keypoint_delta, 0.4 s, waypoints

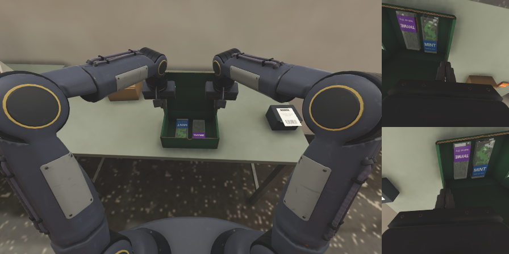R 108 465 504, 1 97 26, -100 0 5, 2. L -112 464 506, 0 97 26, -100 1 -2, 2. Base. Head 0 50. Camera 1449, 0 77 64, 100 0 0

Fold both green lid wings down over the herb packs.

R499540442496475562505474562 L499542442486474562514473563 B500500500
